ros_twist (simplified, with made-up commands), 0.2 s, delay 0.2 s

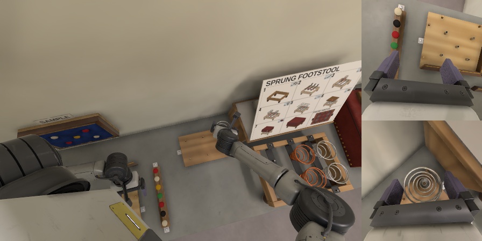R 527 40 98, 56 25 -79, 41 -91 0, 94. L 36 155 139, -33 -47 -82, -82 57 0, 94. Base. Camera 201 36 873, 26 23 -94, 66 -75 0

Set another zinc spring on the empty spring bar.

right_twist: {linear: {x: 0.000, y: 0.000, z: 0.000}, angular: {x: 0.00, y: 0.00, z: 0.00}}
right_gripper: {position: 0.073}
left_twist: {linear: {x: 0.000, y: 0.000, z: 0.000}, angular: {x: 0.00, y: 0.00, z: 0.00}}
left_gripper: {position: 0.094}
cmd_vel: {linear: {x: 0.000, y: 0.000}, angular: {z: 0.00}}
